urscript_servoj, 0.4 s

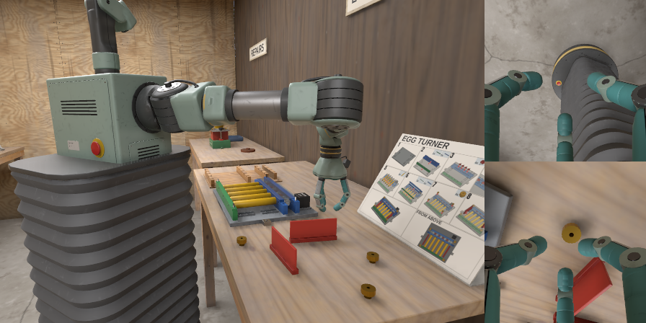R joints 112 85 -126 108 -119 90 -46, 360 -501 66, 0 1 -100, -74 -67 -1, 36, tips 0 -30 146, 21 12 146, -20 12 145. L joints 88 68 -80 135 -125 119 -12, 339 301 164, 0 0 -100, 78 -63 0, 54, tips 0 35 147, 31 -18 147, -31 -18 147. Torso joints 409. Base. Camera -498 -728 387, 83 51 -21, 52 -86 -2
servoj([1.9475, 1.4837, -2.1948, 1.8795, -2.0699, 1.5746, -0.8074]) # right
rq_move(191) # right
set_thumb([0.000, -0.030, 0.146]) # right
set_index([0.021, 0.012, 0.146]) # right
set_middle([-0.020, 0.012, 0.145]) # right
servoj([1.5376, 1.1873, -1.3965, 2.3570, -2.1785, 2.0725, -0.2103]) # left
rq_move(157) # left
set_thumb([0.000, 0.035, 0.147]) # left
set_index([0.031, -0.018, 0.147]) # left
set_middle([-0.031, -0.018, 0.147]) # left
set_torso([0.409])
set_base([0.000, 0.000, 0.0000])

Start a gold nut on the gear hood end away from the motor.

servoj([1.9069, 1.4820, -2.2071, 1.8421, -2.0589, 1.5088, -0.8617]) # right
rq_move(184) # right
set_thumb([0.000, -0.028, 0.147]) # right
set_index([0.024, 0.014, 0.147]) # right
set_middle([-0.025, 0.014, 0.146]) # right
set_index([0.030, -0.018, 0.146]) # left
set_middle([-0.030, -0.018, 0.147]) # left
set_base([0.000, 0.000, -0.0001])
